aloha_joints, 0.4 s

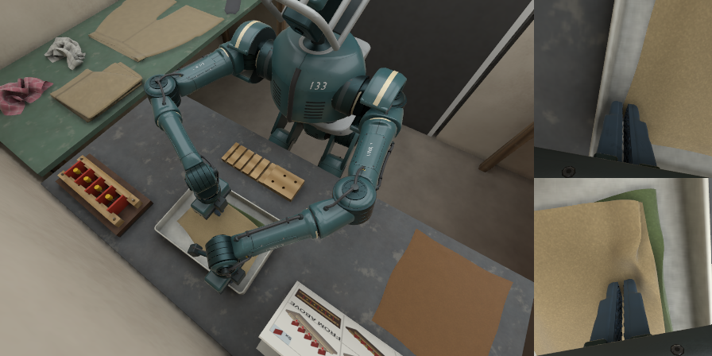R joints 93 19 -96 85 -86 85 -24, 489 -45 823, -1 1 -100, -100 0 1, 4. L joints 94 14 -101 53 96 -79 -51, 620 109 820, 9 -1 -100, -100 1 -9, 4. Torso joints 267. Base. Camera 642 282 1576, -38 -31 -87, -57 82 -4
[1.632, 0.237, -1.769, 0.930, 1.676, -1.382, -0.891, 0.04, 1.625, 0.330, -1.682, 1.483, -1.503, 1.480, -0.425, 0.04, 0.267, 0.000, 0.000, 0.000]

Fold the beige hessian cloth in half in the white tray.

[1.632, 0.252, -1.770, 0.951, 1.673, -1.380, -0.884, 0.06, 1.621, 0.329, -1.684, 1.482, -1.506, 1.475, -0.425, 0.07, 0.267, 0.000, 0.000, 0.000]
